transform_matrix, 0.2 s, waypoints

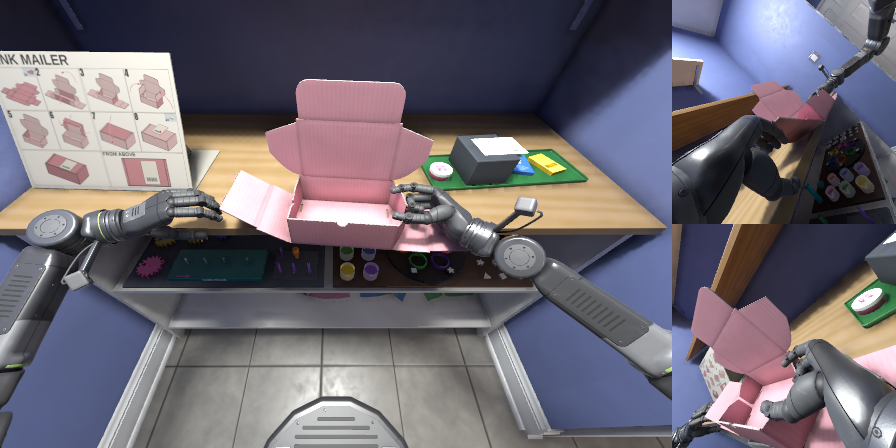R 509 -125 919, 10 99 -8, 100 -10 2, 40, tips 24 9 125, 19 84 126, 6 43 73, -10 40 65, -21 39 58. L 487 270 878, 34 -67 -66, -15 66 -74, 53, tips 15 -13 124, 21 -81 125, 4 -81 125, -13 -82 122, -28 -83 109. Base. Head 0 40. Camera 152 1 1267, 66 0 -75, 0 -100 0
right matrix: -0.016 0.995 0.097 0.509 0.082 -0.096 0.992 -0.125 0.996 0.024 -0.080 0.919; gripper: 0.040; thumb: 0.024 0.009 0.125; index: 0.019 0.084 0.126; middle: 0.006 0.043 0.073; ring: -0.010 0.040 0.065; little: -0.021 0.039 0.058
left matrix: -0.930 -0.151 0.336 0.487 -0.348 0.656 -0.669 0.270 -0.119 -0.739 -0.663 0.878; gripper: 0.053; thumb: 0.015 -0.013 0.124; index: 0.021 -0.081 0.125; middle: 0.004 -0.081 0.125; ring: -0.013 -0.082 0.122; little: -0.028 -0.083 0.109
base: 0.000 0.000 0.000
head: 0.002 0.698

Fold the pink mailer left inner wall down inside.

right matrix: 0.006 0.996 0.089 0.509 0.085 -0.089 0.992 -0.123 0.996 0.001 -0.085 0.907; gripper: 0.043; thumb: 0.015 0.008 0.125; index: 0.015 0.087 0.125
left matrix: -0.930 -0.152 0.335 0.487 -0.348 0.656 -0.670 0.269 -0.118 -0.739 -0.663 0.877; index: 0.021 -0.080 0.125
